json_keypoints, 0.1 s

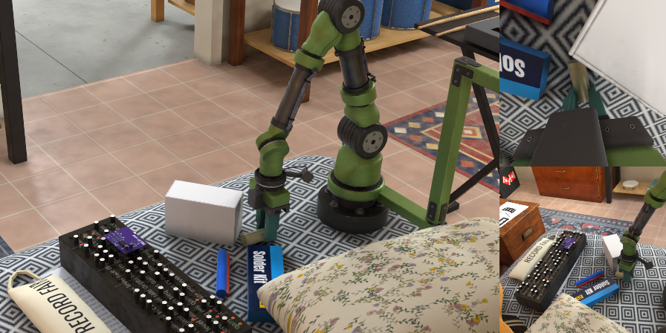R 234 -34 579, 0 0 -100, -11 -99 0, 23. Camera 1250 1140 1624, -55 -67 -49, -79 61 5
{"arm": {"points": [234.3, -33.9, 698.9, 236.6, -12.1, 578.9, 231.9, -55.4, 578.8]}}

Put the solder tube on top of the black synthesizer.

{"arm": {"points": [234.9, -34.0, 705.5, 236.9, -13.8, 585.5, 232.7, -53.9, 585.4]}}
